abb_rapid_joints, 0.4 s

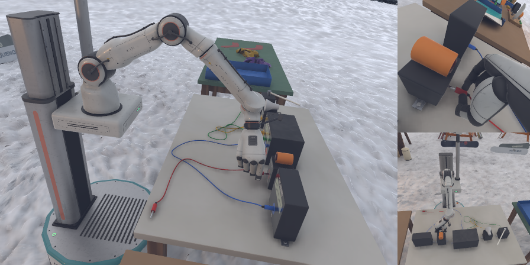R joints 1 53 79 -59 56 111, 759 -116 35, 18 9 -98, -3 -99 -10, 1, tips 25 51 155, 26 81 157, 9 64 89, -14 61 79, -31 59 72. Torso joints 541. Base. Camera 567 -986 716, -6 86 -51, 99 12 8
MoveAbsJ [0.6,53.5,79.2,-59.5,56.3,110.9], vmax, fine, tool0;
g_MoveTo 0.5;
Set_thumb [24.5,50.7,154.5];
Set_index [25.9,81.2,156.8];
Set_middle [9.3,63.9,88.9];
Set_ring [-14.1,61.2,79.3];
Set_little [-31.0,59.3,72.0];
Set_torso [541.4];
Set_base [0.0,0.0,0.0];

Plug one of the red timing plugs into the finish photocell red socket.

MoveAbsJ [0.4,53.9,78.0,-59.2,57.2,110.0], vmax, fine, tool0;
g_MoveTo 0.3;
Set_thumb [25.7,55.8,152.6];
Set_index [26.0,76.3,154.6];
Set_middle [9.4,64.0,88.8];
Set_ring [-14.3,61.6,78.9];
Set_little [-30.3,58.8,72.7];
Set_base [0.1,0.0,0.0];
